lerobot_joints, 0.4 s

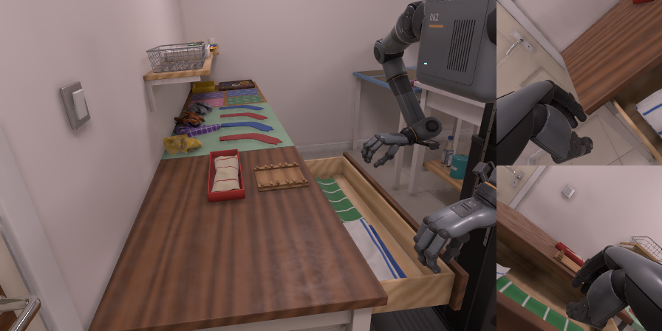R joints -7 74 -98 109 -90 -87 144, 175 -245 839, 59 3 -81, 80 3 59, 23, tips 17 27 123, 25 66 125, 6 67 125, -14 67 121. L joints 37 103 -121 136 -51 -50 135, 271 296 877, 9 1 -100, -100 -3 -9, 25, tips 17 -26 123, 25 -67 124, 6 -68 125, -14 -68 121. Torso joints 749. Base. Camera 632 783 1325, -1 -91 -41, -100 5 -8
{"right_j1.pos": -6.9, "right_j2.pos": 73.8, "right_j3.pos": -97.8, "right_j4.pos": 108.8, "right_j5.pos": -90.2, "right_j6.pos": -86.8, "right_j7.pos": 144.5, "right_grip.pos": 24, "right_thumb_x.pos": 16.5, "right_thumb_y.pos": 27.0, "right_thumb_z.pos": 123.5, "right_index_x.pos": 25.3, "right_index_y.pos": 66.4, "right_index_z.pos": 124.6, "right_middle_x.pos": 5.6, "right_middle_y.pos": 66.5, "right_middle_z.pos": 124.7, "right_ring_x.pos": -14.3, "right_ring_y.pos": 66.8, "right_ring_z.pos": 121.2, "left_j1.pos": 37.3, "left_j2.pos": 102.5, "left_j3.pos": -121.2, "left_j4.pos": 135.9, "left_j5.pos": -50.6, "left_j6.pos": -50.4, "left_j7.pos": 135.2, "left_grip.pos": 26, "left_thumb_x.pos": 17.1, "left_thumb_y.pos": -26.3, "left_thumb_z.pos": 123.5, "left_index_x.pos": 25.4, "left_index_y.pos": -67.4, "left_index_z.pos": 124.5, "left_middle_x.pos": 5.6, "left_middle_y.pos": -67.5, "left_middle_z.pos": 124.6, "left_ring_x.pos": -14.4, "left_ring_y.pos": -67.6, "left_ring_z.pos": 121.0, "t1.pos": 749.0, "forward.pos": 0.0, "left.pos": 0.0, "turn_left.pos": 0.0}

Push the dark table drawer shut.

{"right_j1.pos": -8.5, "right_j2.pos": 70.7, "right_j3.pos": -97.8, "right_j4.pos": 104.5, "right_j5.pos": -91.5, "right_j6.pos": -89.4, "right_j7.pos": 145.6, "right_grip.pos": 16, "right_thumb_x.pos": 16.5, "right_thumb_y.pos": 32.0, "right_thumb_z.pos": 123.5, "right_index_x.pos": 25.3, "right_index_y.pos": 61.4, "right_index_z.pos": 124.6, "right_middle_x.pos": 5.6, "right_middle_y.pos": 61.5, "right_middle_z.pos": 124.7, "right_ring_x.pos": -13.3, "right_ring_y.pos": 60.8, "right_ring_z.pos": 121.2, "left_j1.pos": 37.2, "left_j2.pos": 102.3, "left_j3.pos": -121.2, "left_j4.pos": 135.7, "left_j5.pos": -50.6, "left_j6.pos": -50.5, "left_j7.pos": 135.3, "left_grip.pos": 26, "left_thumb_x.pos": 17.2, "left_thumb_y.pos": -26.8, "left_thumb_z.pos": 123.5, "left_index_x.pos": 25.6, "left_index_y.pos": -67.0, "left_index_z.pos": 124.3, "left_middle_x.pos": 5.6, "left_middle_y.pos": -68.0, "left_middle_z.pos": 124.6, "left_ring_x.pos": -14.7, "left_ring_y.pos": -67.6, "left_ring_z.pos": 121.0, "t1.pos": 749.3, "forward.pos": 0.0, "left.pos": 0.0, "turn_left.pos": 0.0}
